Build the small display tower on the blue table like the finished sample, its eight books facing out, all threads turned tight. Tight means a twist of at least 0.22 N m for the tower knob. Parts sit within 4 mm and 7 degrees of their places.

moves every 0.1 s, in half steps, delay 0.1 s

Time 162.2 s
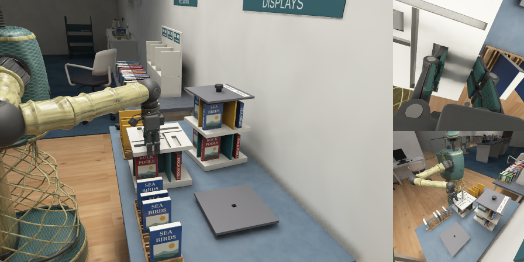C523 R457629519502600506531505405045e377569425

R499498502500500500509
hold
hold
hold
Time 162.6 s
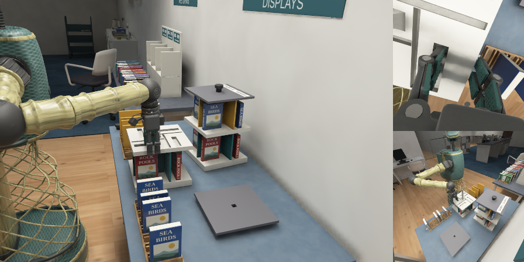C523 R457629519501600506531505405054e377569425

hold
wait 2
R498498501498500501500
R497496503496502499500
hold
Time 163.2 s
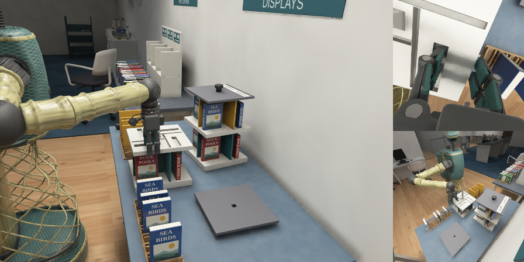C523 R457629519501600505531504405054e377569425

R499498502498500501500
hold
R501500502
R501496502
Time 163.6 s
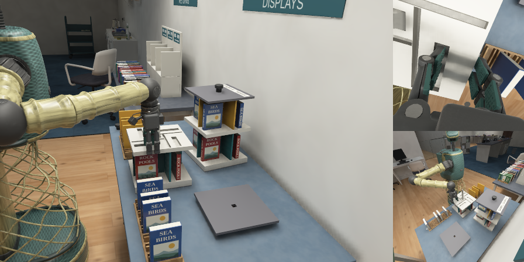C523 R457629519501600504530503405054e378568425

R499478498
R501464489500500500473
R502466470
R502480446498500501500
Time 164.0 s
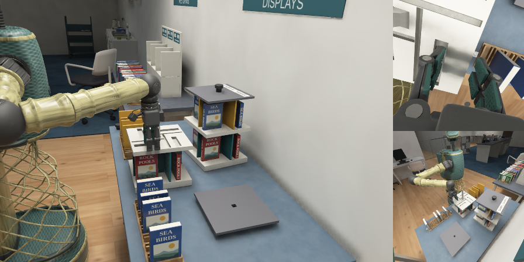C523 R458623517501600504531503405048e377569425

R504492418496500501500
R507498398497500503500
R507502390497500503500
R506510395494500502500
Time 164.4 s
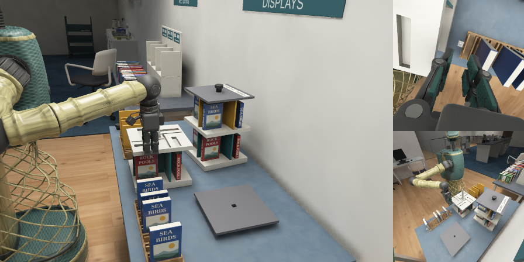C523 R459622498500600503531502405027e368576421

R504532416
R505550443496500501500
R503554472
R498542494
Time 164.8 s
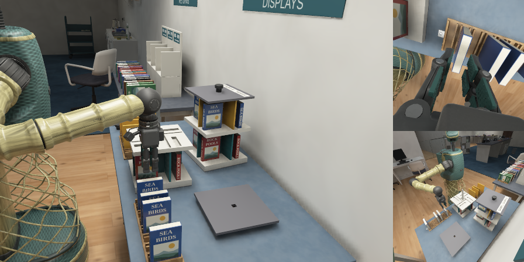C523 R460630482499600501531501405027e359584418

R497522503
hold
hold
hold
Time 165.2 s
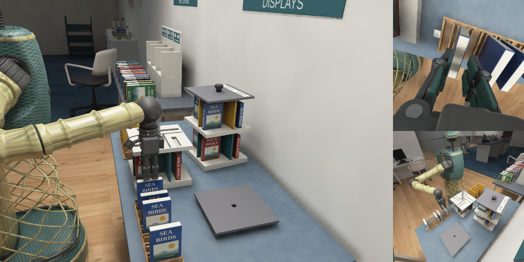C523 R460635481499600500531501405027e359584418

hold
hold
hold
hold
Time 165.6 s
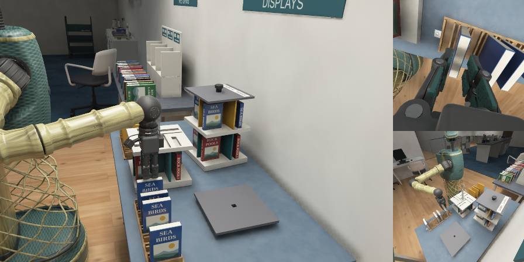C523 R460634481499600500531500405027e359584418

hold
R501502502
hold
hold
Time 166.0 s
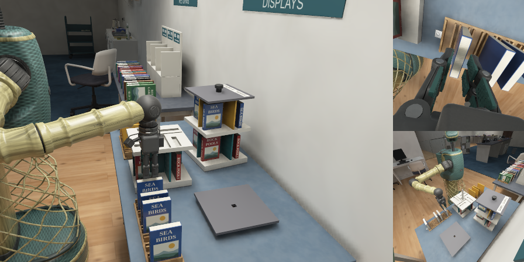C523 R460634482499600500531500405027e359584418

hold
R499522498
R499542498
R501548498
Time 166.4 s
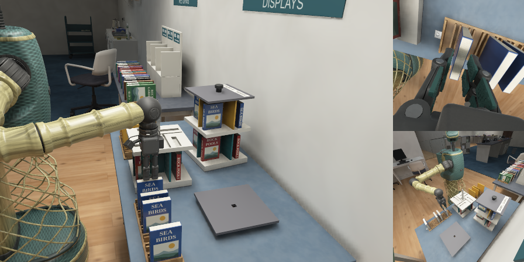C523 R460637482499600500531500405027e359584418

R501542498500502500500
R499526498
hold
hold
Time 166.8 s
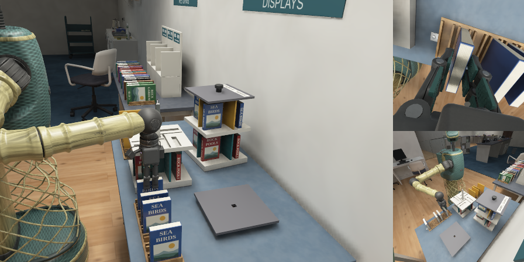C523 R460645481499600500530500405027e358584418

R499496502500500500473
hold
hold
hold
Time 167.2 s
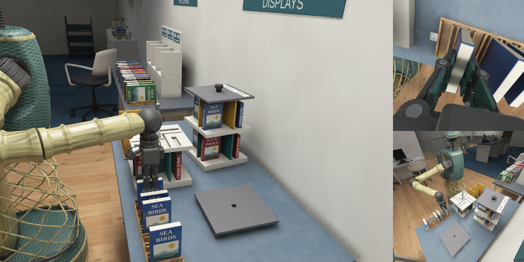C523 R460645481498600500530501405020e358584418

hold
hold
R497496505
hold
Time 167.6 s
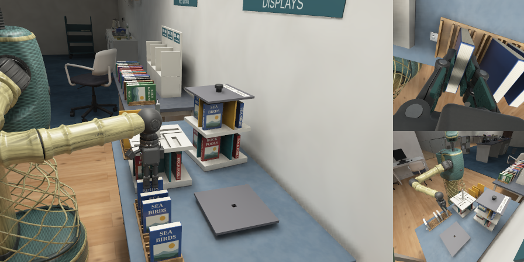C523 R460644481499600500530500405020e359584418

R497494505
R497494505500500500500
hold
R497500503500500500500
